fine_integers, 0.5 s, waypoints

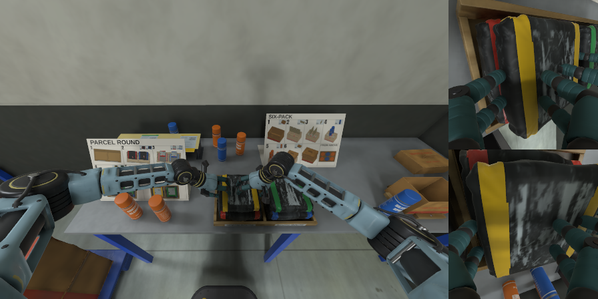R 477 -101 963, 16 35 -92, -8 94 34, 87, tips 19 -60 130, 19 43 132, -19 43 132, -19 -61 129. L 476 7 961, 16 -60 -79, -10 -80 59, 41, tips 19 29 131, 19 -28 131, -19 -29 131, -19 29 131. Base. Head 0 44. Camera 137 0 1529, 72 0 -70, 0 -100 0
47686,-10077,96302,-730,29199,5176,8702,1881,-6010,12951,1857,4312,13179,-1857,4266,13203,-1857,-6057,12919,47552,735,96059,24897,-540,2418,4101,1865,2872,13072,1857,-2849,13115,-1857,-2851,13103,-1857,2899,13095,0,0,0,7,7665

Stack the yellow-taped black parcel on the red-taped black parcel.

47526,-9382,95242,-775,29096,5421,4353,1867,-3497,13151,1857,2488,13035,-1857,2446,13062,-1857,-2624,13044,47350,57,95039,24706,-576,2425,2395,1865,2891,13075,1857,-1404,12837,-1857,-825,12658,-1857,2880,13082,-2,56,0,5,7667
